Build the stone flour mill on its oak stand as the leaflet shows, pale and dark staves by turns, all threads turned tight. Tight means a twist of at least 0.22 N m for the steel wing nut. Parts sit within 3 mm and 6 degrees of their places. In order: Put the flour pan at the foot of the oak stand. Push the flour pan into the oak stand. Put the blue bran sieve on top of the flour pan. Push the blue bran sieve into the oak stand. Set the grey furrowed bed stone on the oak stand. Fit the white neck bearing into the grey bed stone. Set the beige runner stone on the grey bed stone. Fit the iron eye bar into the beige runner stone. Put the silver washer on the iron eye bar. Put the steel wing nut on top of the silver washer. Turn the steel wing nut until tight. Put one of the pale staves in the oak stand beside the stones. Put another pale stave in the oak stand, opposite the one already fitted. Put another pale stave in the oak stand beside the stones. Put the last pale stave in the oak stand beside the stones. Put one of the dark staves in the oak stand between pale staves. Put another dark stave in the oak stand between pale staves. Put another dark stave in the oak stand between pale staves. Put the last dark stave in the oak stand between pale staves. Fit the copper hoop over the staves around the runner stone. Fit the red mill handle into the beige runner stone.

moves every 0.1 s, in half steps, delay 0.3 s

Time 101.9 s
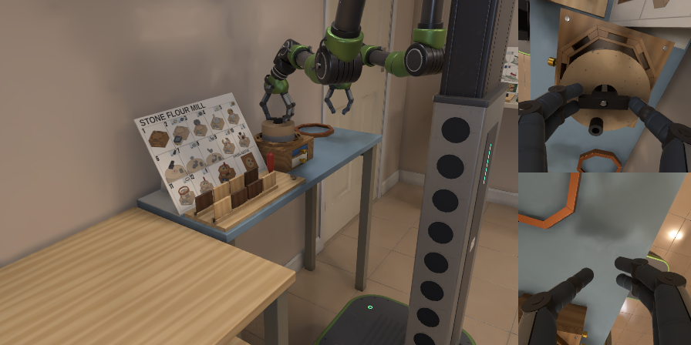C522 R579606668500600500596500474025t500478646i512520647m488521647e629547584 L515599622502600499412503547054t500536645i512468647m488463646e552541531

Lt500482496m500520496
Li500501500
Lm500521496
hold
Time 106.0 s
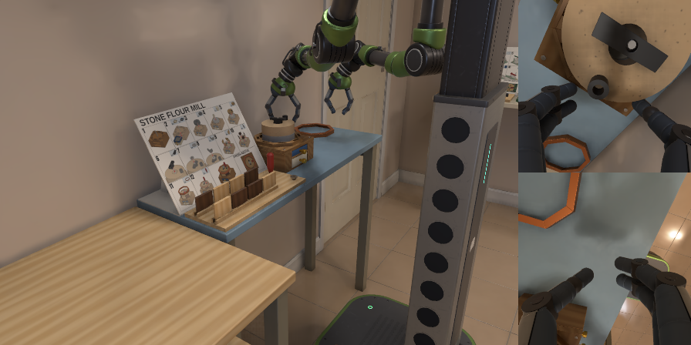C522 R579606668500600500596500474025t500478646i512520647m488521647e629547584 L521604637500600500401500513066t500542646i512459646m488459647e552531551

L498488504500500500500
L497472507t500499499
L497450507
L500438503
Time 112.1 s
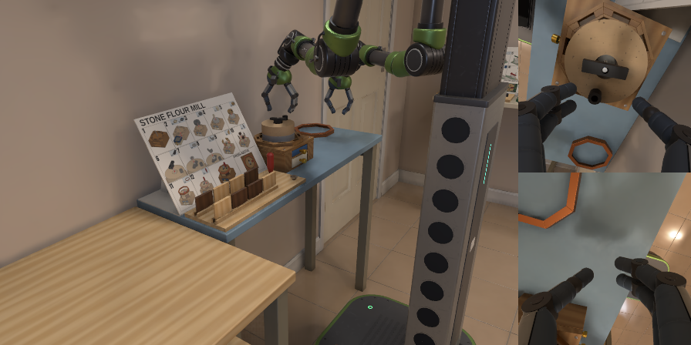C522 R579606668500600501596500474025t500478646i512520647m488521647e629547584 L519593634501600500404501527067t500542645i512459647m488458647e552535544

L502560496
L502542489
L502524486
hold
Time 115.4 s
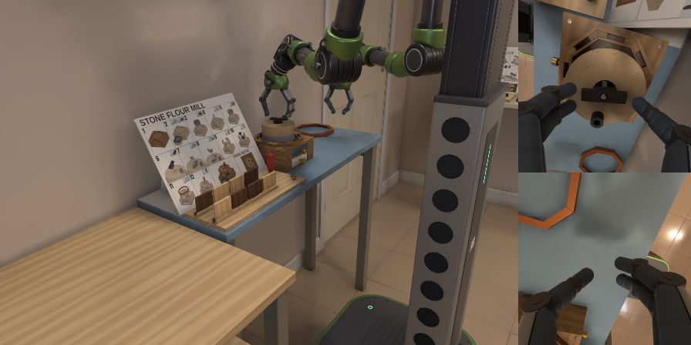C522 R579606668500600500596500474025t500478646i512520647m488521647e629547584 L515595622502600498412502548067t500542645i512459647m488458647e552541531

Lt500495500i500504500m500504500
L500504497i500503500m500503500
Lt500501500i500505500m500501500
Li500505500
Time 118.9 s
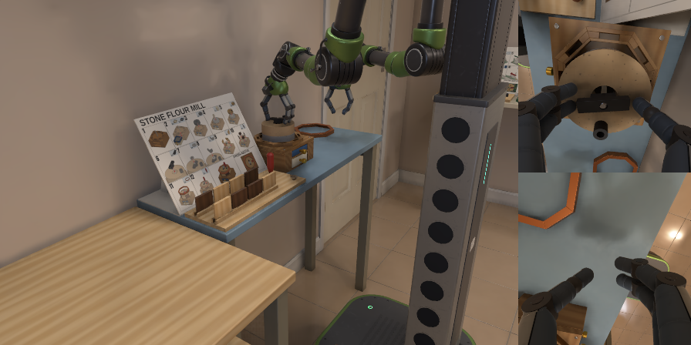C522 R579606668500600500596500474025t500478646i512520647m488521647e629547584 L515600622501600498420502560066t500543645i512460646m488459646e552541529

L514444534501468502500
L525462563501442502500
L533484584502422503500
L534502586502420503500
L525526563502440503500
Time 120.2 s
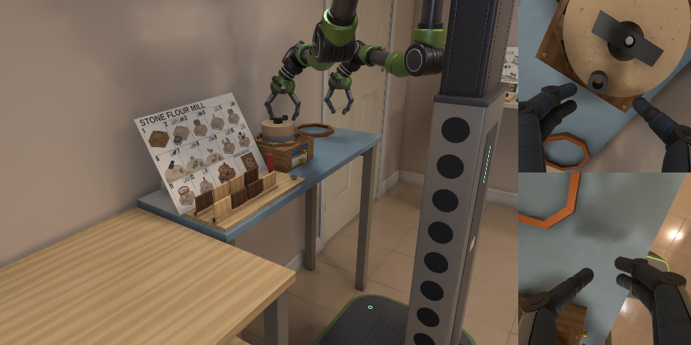C522 R579606668500600500596500474025t500478646i512520647m488521647e629546584 L521604638500600500401500513066t500543645i512459646m488459647e552530552

hold
L498492501
L497482507
L499462508t500499501
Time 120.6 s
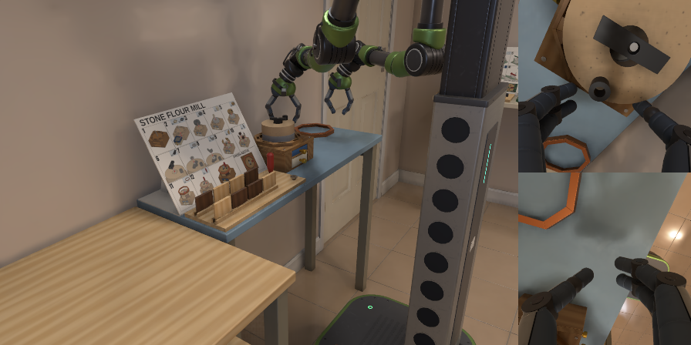C522 R579606668500600500596500474025t500478646i512520647m488521647e629547584 L521604637500600500401500513067t500543645i512459646m488459647e552531551

L499444506
L500438500
L500442497
L499460496
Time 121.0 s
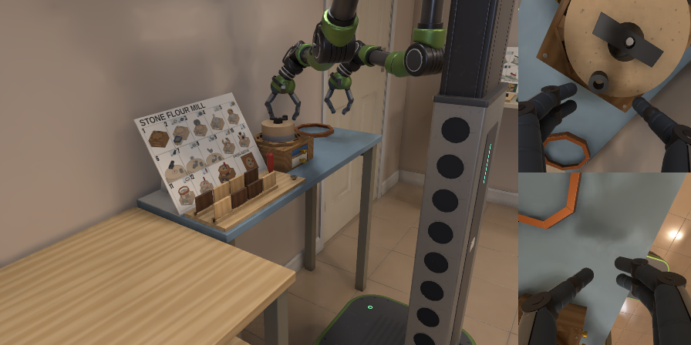C522 R579606668500600500596500474025t500478646i512520647m488521647e629547584 L521600639500600500401500513066t500542646i512459646m488459647e552530552

hold
Lt500500499
hold
hold
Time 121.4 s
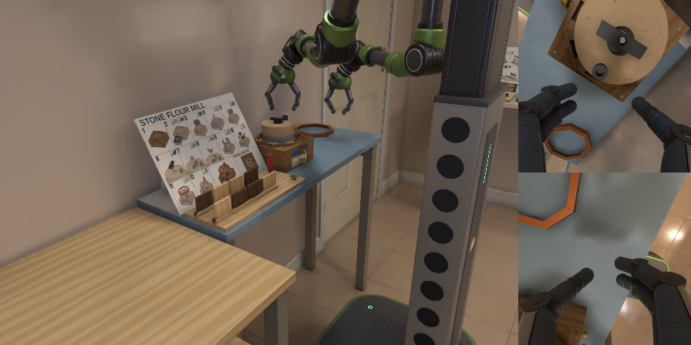C522 R579606668500600500596500474025t500478646i512520647m488521647e629547584 L521592639500600500401500513066t500542646i512459646m488459647e552531551

L492494471500516500500
L481490442499536498500
L470490413498554497500
L466492404498562497500
L472510422499550498500
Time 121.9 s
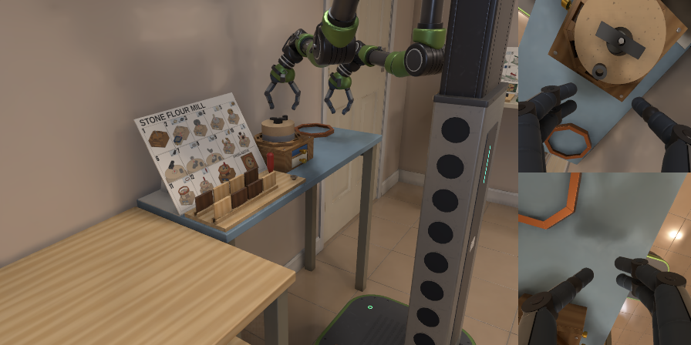C522 R579606669500600500596500474025t500478646i512520647m488521647e629547584 L520592637500600500401500517066t500542645i512459646m488459647e552533547

L481526450499532498500
L494528477
L499518491500506500500
hold
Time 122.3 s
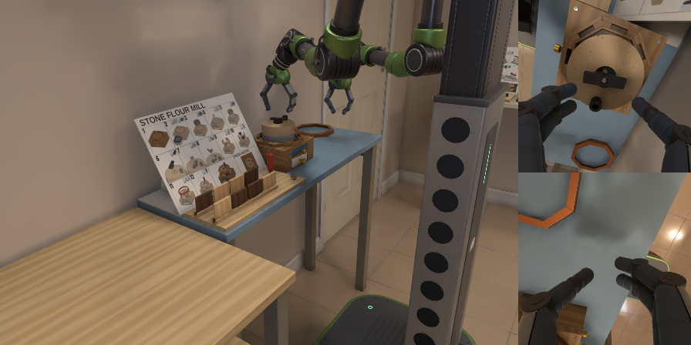C522 R579606668500600500596500474025t500478646i512520647m488521647e629547584 L515592624502600499411502546066t500542645i512459646m488459647e552540532

hold
L500498497
hold
L500506497
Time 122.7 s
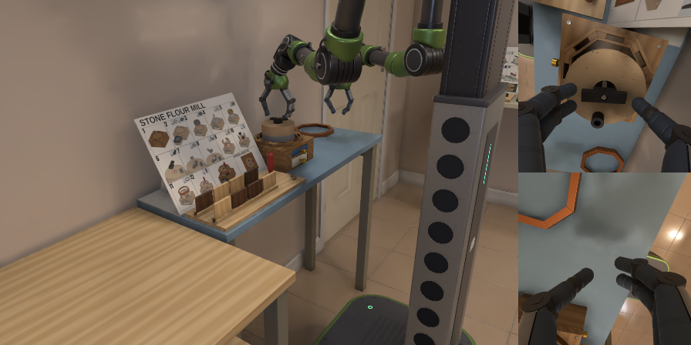C522 R579606669500600500596500474025t500478646i512520647m488521647e629547584 L515595622502600498413502550066t500542645i512459646m488459647e552541531

L500522497
L500528497t500495500i500505500m500508500
Lm500511500
Lt500495500i500505500m500505500
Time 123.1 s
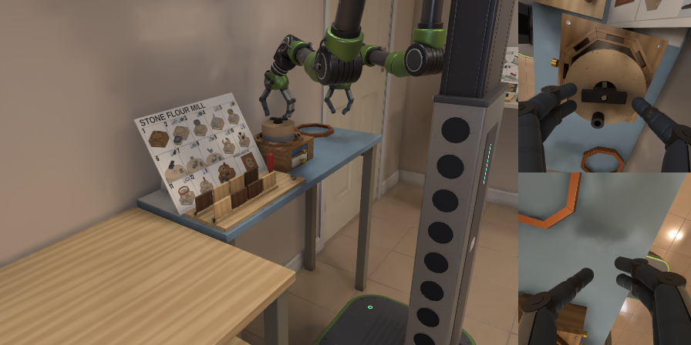C522 R579606668500600500596500474025t500478646i512520647m488521647e629547584 L515595622502600499413502550066t500542645i512459646m488459647e552541531

Lt500495500i500505500m500499500
Lt500500501i500505500
Lt500501500i500505500
Lt500494499i500503500m500506499
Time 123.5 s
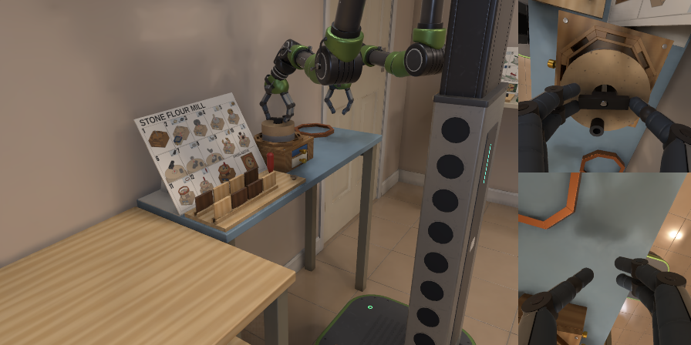C522 R579606668500600500596500474025t500478646i512520647m488521647e629547584 L515599622502600499413502549057t500538645i512464646m488463647e552541531

Lt500487498i500506499m500511499
Lt500482496i500509498m500514498
Lm500514498
Lt500483496i500507498m500518497
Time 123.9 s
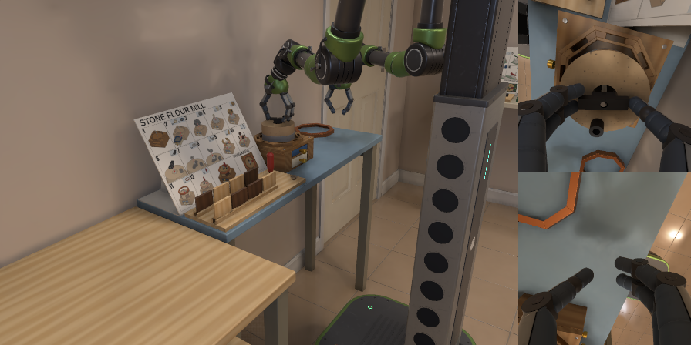C522 R579606668500600500596500474025t500478646i512520647m488521647e629547584 L515599622502600499413502549053t500536645i512469646m488463647e552541531

hold
Lt500485497i500503500
hold
hold
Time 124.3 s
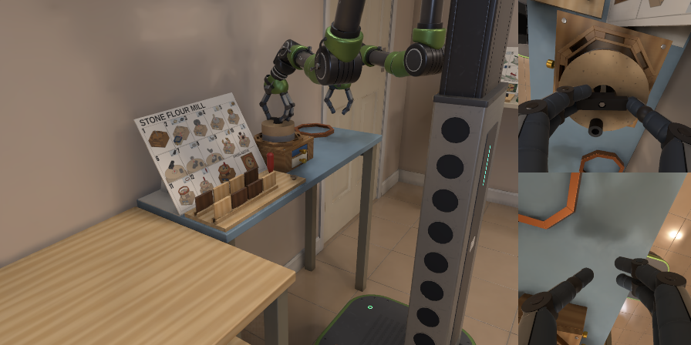C522 R579606668500600500596500474025t500478646i512520647m488521647e629547584 L514599622501600499413502549046t500533645i512478644m488462647e552541531

L503496498
L503498498500504500500
L503500498500512500500
L503504498500518500500
L503506498500522497500
L502508499500518497500
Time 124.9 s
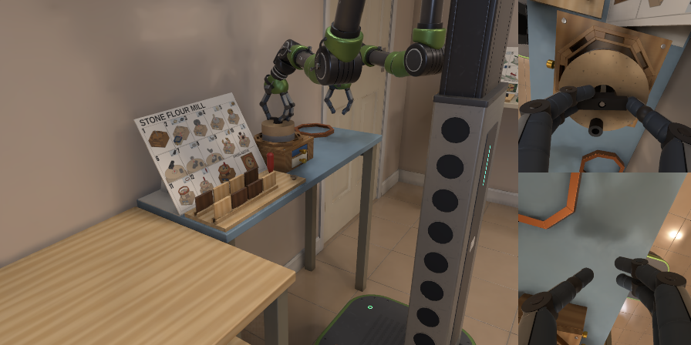C522 R579606668500600500596500474025t500478646i512520647m488521647e629547584 L514599622501600498414502551045t500533645i512480644m488462647e552541530

hold
L503506498500506500500t500492499m500510499
L503508498t500501500m500501500
Lt500502500i500498500m500499500
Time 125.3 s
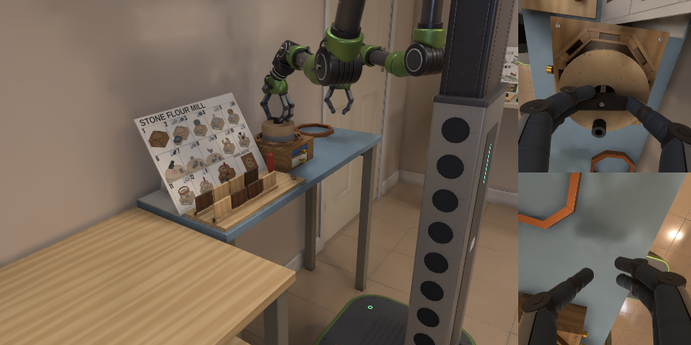C522 R579606668500600500596500474025t500478646i512520647m488521647e629546584 L514599622502600499420502560045t500533644i512480644m488462647e552541530

L503504498t500503500i500497500m500497500
Lt500503500i500495500m500496500
L502496496t500507500i500486501m500493500
Lt500507501i500482502m500497500
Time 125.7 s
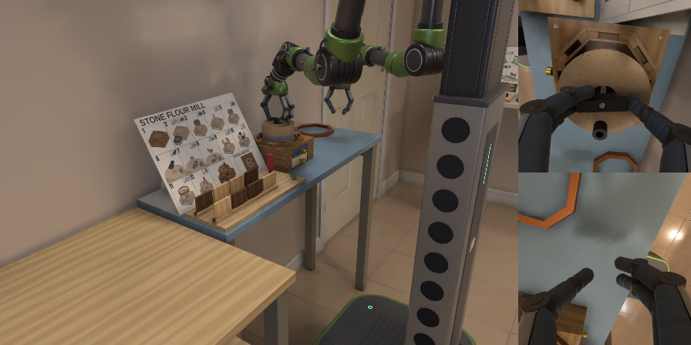C522 R579606668500600500596500474025t500478646i512520647m488521647e629547584 L515600622502600498420502561049t500536645i512479644m488461647e552541529

Lt500503501m500501500
hold
hold
L501474502500496500500i500498500
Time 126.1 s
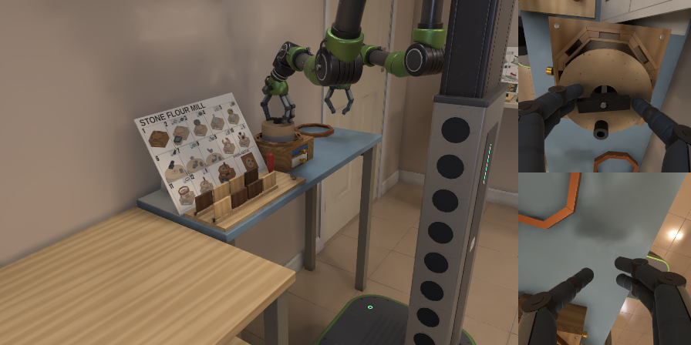C522 R579606668500600500596500474025t500478646i512520647m488521647e629547584 L515600622502600498421502561066t500543645i512463646m488457647e552541529

L504452509500488500500
L517450537501464502500
L528470564501440502500
L535492583502424503500
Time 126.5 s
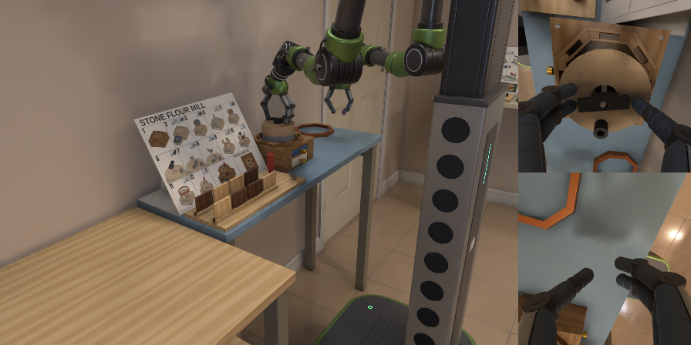C522 R579606668500600500596500474025t500478646i512520647m488521647e629547584 L515597623502600499419502559066t500542646i512460646m488458647e552541530

L535508583502422503500
L526530560502444503500
L515548531501468502500
L506556505
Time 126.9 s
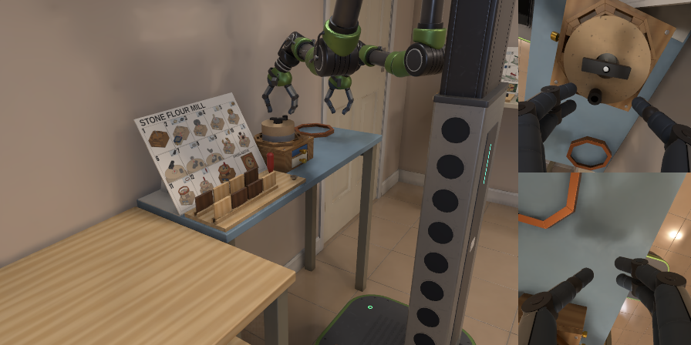C522 R579606668500600500596500474025t500478646i512520647m488521647e629547584 L519594634501600500404501526066t500542646i512459646m488458647e552534545

L501548492
L501532487
L504516485
hold
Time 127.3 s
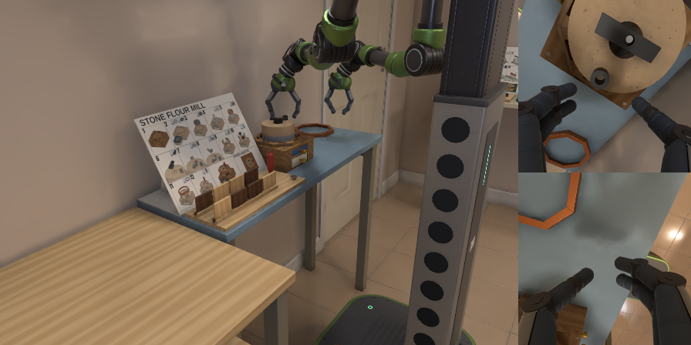C522 R579606668500600500596500474025t500478646i512520647m488521647e630547583 L521602639500600500401500513066t500542646i512459646m488458647e552530552

L503500493
hold
hold
hold
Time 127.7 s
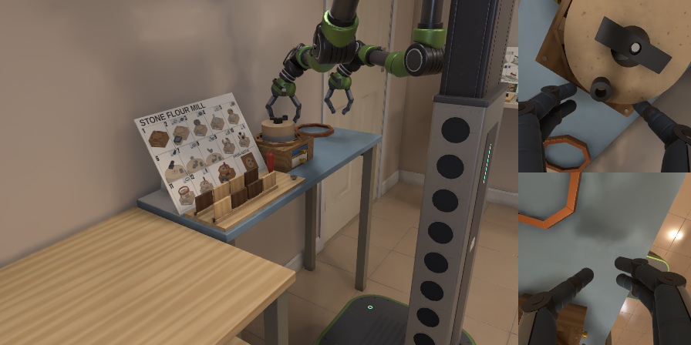C522 R579606668500600500596500474025t500478646i512520647m488521647e629546584 L522604637500600500401500513067t500543646i512459646m488458647e552531551

L501498492
hold
hold
hold
Lt500498500
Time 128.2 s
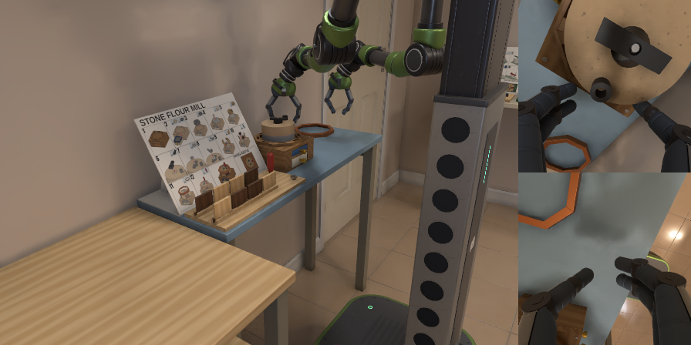C522 R579606668500600500596500474025t500478646i512520647m488521647e629547584 L522604637500600500401500513067t500543646i512459646m488458647e553531550

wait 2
L500488500
L497474502t500498499
L488462486
L477458460
L465470429
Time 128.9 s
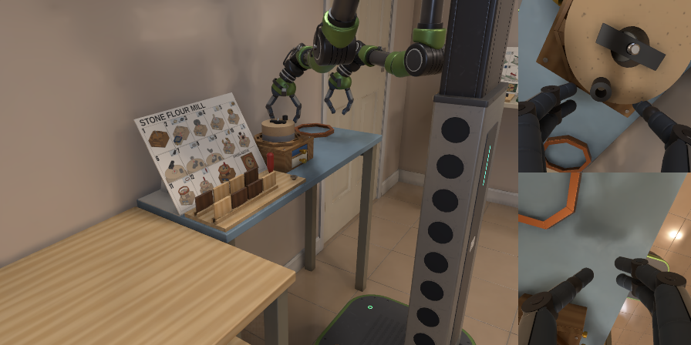C522 R579606668500600500596500474025t500478646i512520647m488521647e629547584 L522603637500600500401500513066t500542645i512459646m488458647e552531551

L459486414t500501501
L468502417
L487514430
L509512454
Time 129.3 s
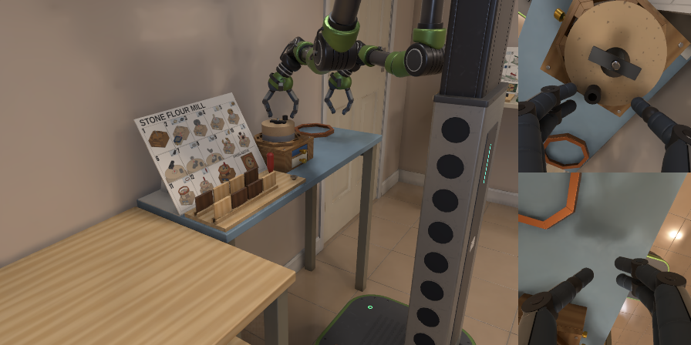C522 R579606668500600500596500474025t500478646i512520647m488521647e629547584 L517598629500600500401500513065t500541645i512459646m488458647e552536542

L525508473
L525502494
L519500506
L510498510
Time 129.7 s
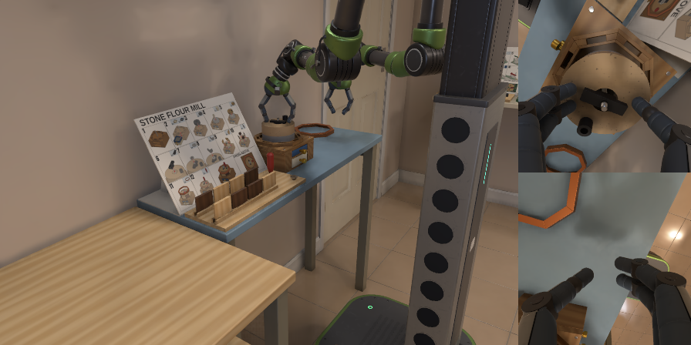C522 R579606668500600500596500474025t500478646i512520647m488521647e629547584 L516600620500600501401500513066t500542646i512459646m488458647e553540533

hold
hold
hold
L500470497
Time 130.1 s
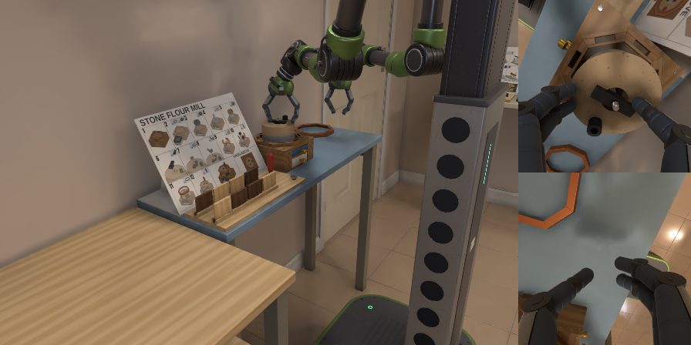C522 R579606668500600500596500474025t500478646i512520647m488521647e629547584 L519600621500600500401500513066t500542646i512459646m488458647e553540534

L500442497t500496500i500504501m500504500
L500422497t500488500i500512501m500512500
L500422497t500488500i500512500m500512500
L500444497t500488500i500512500m500512500
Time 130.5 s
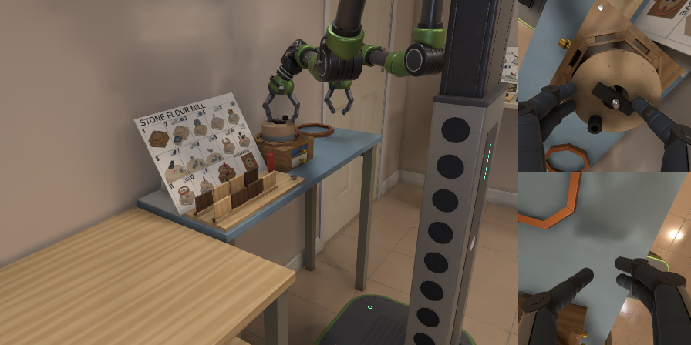C522 R579606668500600500596500474025t500478646i512520647m488521647e629547584 L519596622500600500401500513065t500541646i512460646m488459647e554540534

Lt500495499i500504499m500504499
Lt500483495i500513497m500513497
Lt500495499i500504499m500504499
Lt500486495i500512497m500512497
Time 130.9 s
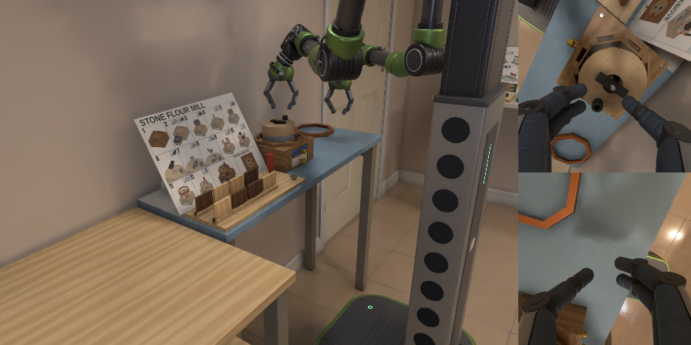C522 R579606668500600500596500474025t500478646i512520647m488521647e629547584 L519586622500600500401500513038t500528646i512473647m488472647e553539535

Lt500506502i500497501m500498501
B499496500
Lm500495502 B496486500
B491472501
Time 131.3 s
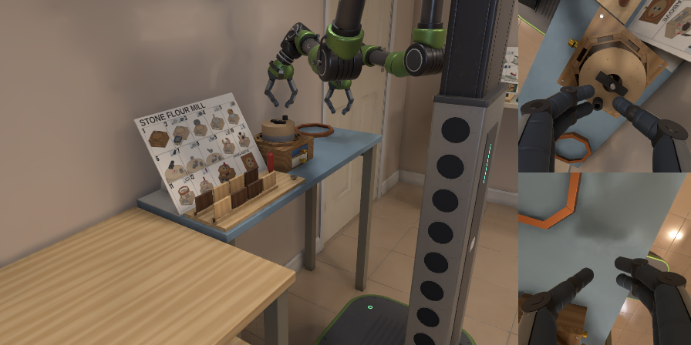C522 R579606668500600500596500474025t500478646i512520647m488521647e629547584 L519586622500600500401500513018t500516642i512482645m488481645e553539535

B488459501
B486452501
L512498506 B485451500
B486456500
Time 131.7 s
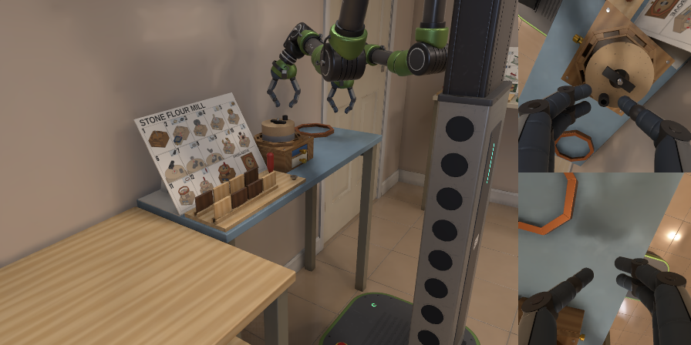C522 R585605673501600501596500474025t500478646i512520647m488521647e638547589 L525586626501600501401501512031t500525645i512476646m488476647e562539541

B490467501
B495483501
hold
hold
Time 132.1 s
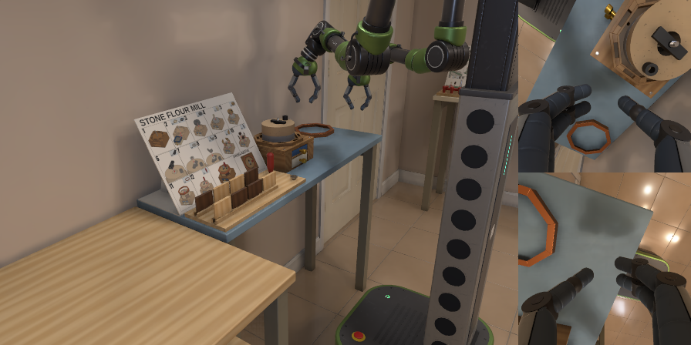C522 R604606686499600500596501474025t500478646i512520647m488521647e653547601 L544586640500600500401500513032t500525645i512476646m488476647e577539552

hold
hold
hold
hold
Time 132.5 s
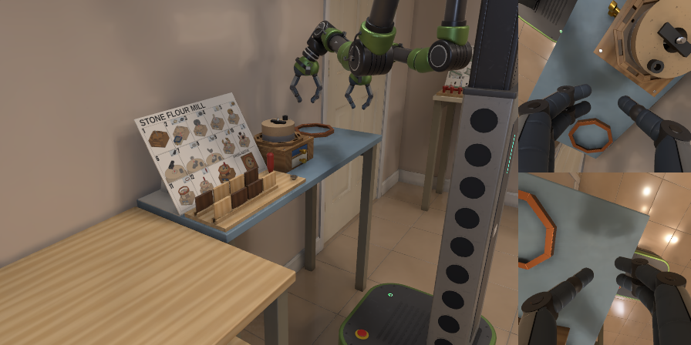C522 R601606685501600501597500474025t500478646i512520647m488521647e654547601 L541587638501600501401501512032t500525645i512476646m488476647e578540552

hold
hold
hold
hold
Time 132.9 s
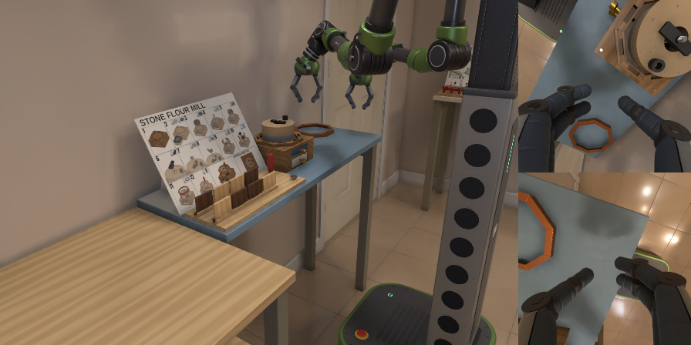C522 R603606686500600500597500474025t500478646i512520647m488521647e654547601 L544586639500600500401500512032t500525645i512476646m488476647e578539552

hold
hold
L501500494
L495504472500494500500
